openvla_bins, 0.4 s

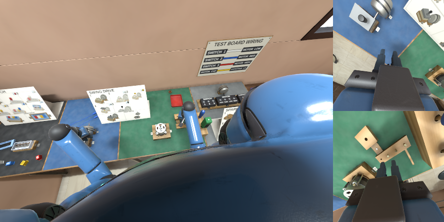R 131 85 866, -1 49 87, 96 25 -13, 18. L -494 166 699, -12 33 94, 82 -50 28, 22. Base. Camera 1740, 0 -49 -87

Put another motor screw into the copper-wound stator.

173 132 140 129 114 103 49 128 128 128 128 128 128 58 128 128 128
